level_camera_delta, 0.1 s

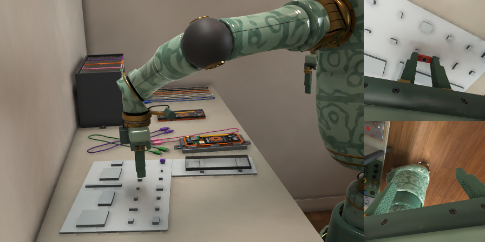R 474 395 1565, 1 100 -1, 76 0 65, 110. L -118 458 1028, 0 100 0, 18 0 -98, 25. Base. Camera 1285, -1 31 95, 100 3 0

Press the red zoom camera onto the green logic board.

R500500500 L523494546500501500494 B500500500
